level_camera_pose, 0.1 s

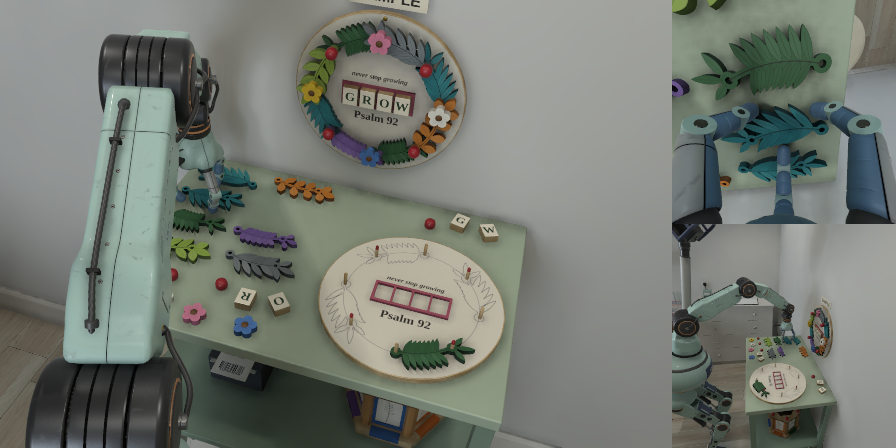R -229 797 958, 0 100 0, -56 0 83, 65, tips 0 -41 146, 36 20 146, -35 20 146. Base. Camera 812, 3 67 74, 100 -4 0
R443699489500600500444500583065t500500500i500500500m500500500 B500500500

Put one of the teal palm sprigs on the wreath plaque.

R443700489500600500444500583063t500506500i495498500m504498500
